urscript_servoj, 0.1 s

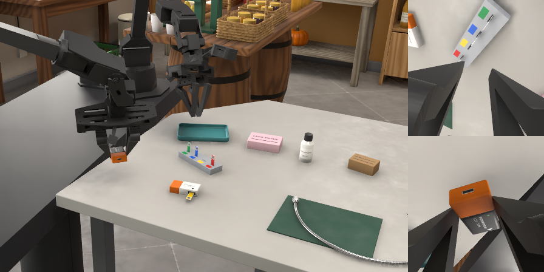R joints 39 4 110 23 63 -92, 302 -178 85, -15 33 -93, -86 -51 -4, 29. L joints 52 24 76 1 53 40, 404 24 110, 27 -35 -90, 25 92 -29, 22. Camera 723 -1045 553, -25 88 -41, 96 29 4
servoj([0.6878, 0.0644, 1.9212, 0.4083, 1.0928, -1.6100]) # right
rq_move(142) # right
servoj([0.9111, 0.4265, 1.3307, 0.0089, 0.9272, 0.6960]) # left
rq_move(169) # left

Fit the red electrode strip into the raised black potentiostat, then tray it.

servoj([0.7097, 0.0242, 1.9632, 0.4228, 0.9482, -1.3716]) # right
rq_move(180) # right
servoj([0.9473, 0.5222, 1.2229, -0.1158, 0.9164, 0.5653]) # left
